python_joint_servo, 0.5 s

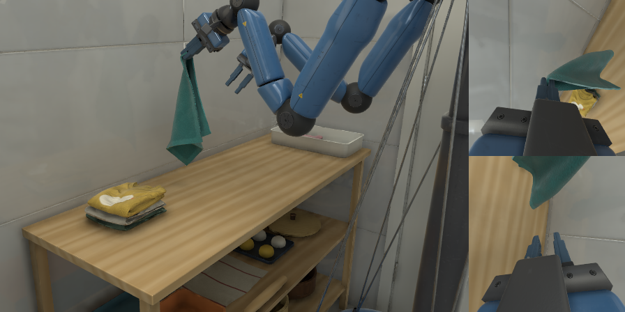R joints -18 20 113 20 -97 -89, 570 22 300, 42 49 -76, 76 27 59, 28. L joints -3 21 133 -8 -103 -86, 588 220 413, 78 10 -62, -61 -7 -79, 3. Torso joints 724. Base. Camera -256 1173 526, 55 -78 -31, -81 -58 2
right.servo_j([-0.313, 0.352, 1.974, 0.348, -1.693, -1.556])
right.gripper.move(0.028)
left.servo_j([-0.051, 0.364, 2.330, -0.140, -1.795, -1.496])
left.gripper.move(0.003)
torso.move(0.724)
base.move(0.000, 0.000, 0.000)

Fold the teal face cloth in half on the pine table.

right.servo_j([-0.297, 0.244, 2.062, 0.389, -1.620, -1.386])
left.servo_j([-0.124, 0.368, 2.318, -0.244, -1.796, -1.435])
left.gripper.move(0.000)
